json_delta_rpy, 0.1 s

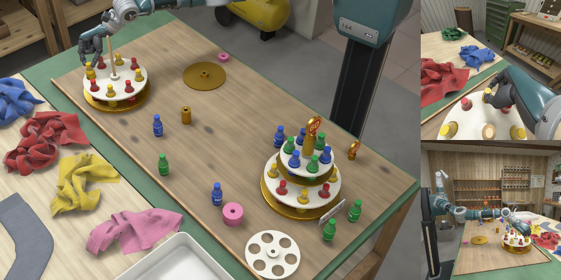R 661 -660 129, 48 17 -86, 35 -94 1, 5, tips 16 33 124, 16 61 125, 7 45 65, -10 42 58, -22 41 53. Base. Camera 1455 471 1193, -53 -42 -74, -62 79 0

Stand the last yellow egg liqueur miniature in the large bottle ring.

{"arm": {"position": {"x": -0.4, "y": 0.0, "z": -1.6}, "grip": 0.00}}
